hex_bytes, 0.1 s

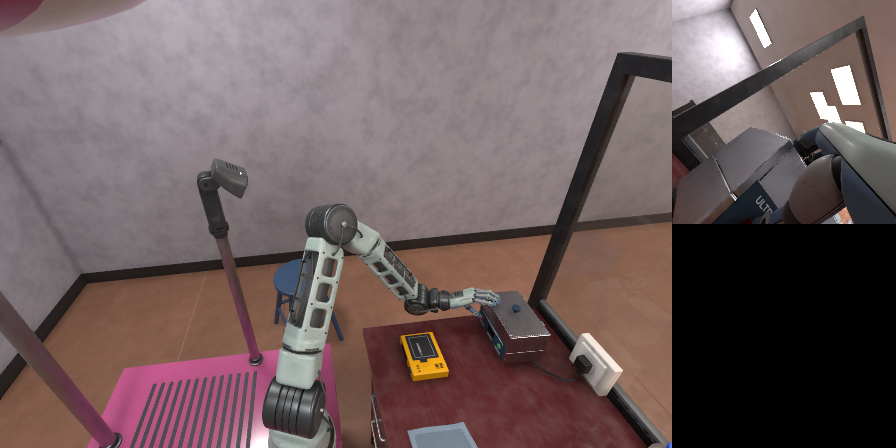R 436 824 755, 81 49 -32, 52 -85 3, 70, tips 12 5 106, 16 89 104, 2 87 105, -11 83 102, -24 79 90. Camera 911, -3 54 84, 100 5 0

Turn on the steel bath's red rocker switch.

80680580F7E17FD81950B800800800800800800800800800800800800800800800
